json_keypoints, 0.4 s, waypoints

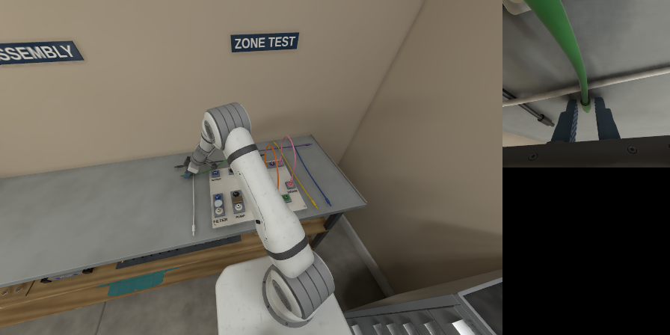R 650 332 17, 12 60 -79, -98 19 -1, 21. Base. Head -13 46. Camera 2 132 675, 68 -16 -72, -22 -97 0
{"arm": {"points": [635.4, 260.2, 111.7, 670.1, 328.1, 16.8, 629.7, 335.9, 16.5]}, "base": [0.0, 0.0, 0.000], "head": [-0.225, 0.802]}

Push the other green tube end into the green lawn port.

{"arm": {"points": [635.5, 260.1, 111.4, 660.0, 330.1, 16.5, 640.2, 333.9, 16.3]}, "base": [-0.1, 0.0, 0.000]}
